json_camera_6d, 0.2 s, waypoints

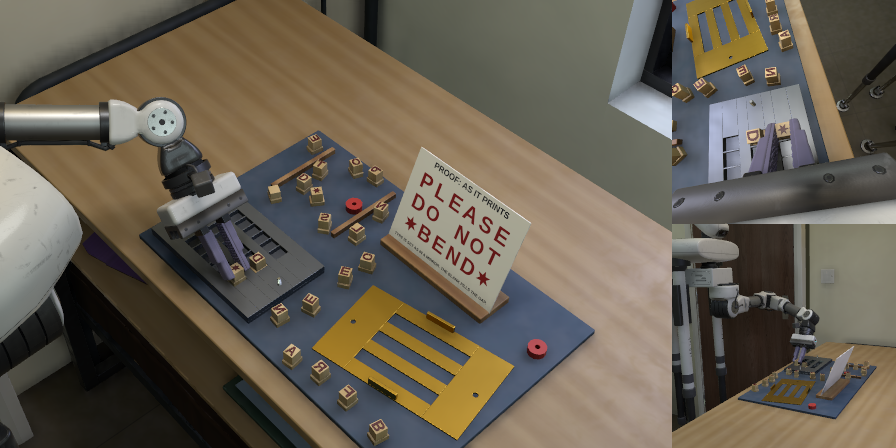R -143 60 1323, 42 88 21, -74 47 -48, 16. Base. Camera 1036, 0 -70 -72
{"arm": {"position": [-0.143, 0.060, 1.323], "rotation": [0.516, -0.048, -0.855, -0.745, 0.468, -0.476], "gripper": 0.016}, "base": [0.000, 0.000, 0.000]}

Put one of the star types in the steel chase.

{"arm": {"position": [-0.143, 0.062, 1.325], "rotation": [0.516, -0.048, -0.855, -0.745, 0.468, -0.476], "gripper": 0.000}, "base": [0.000, 0.000, 0.000]}
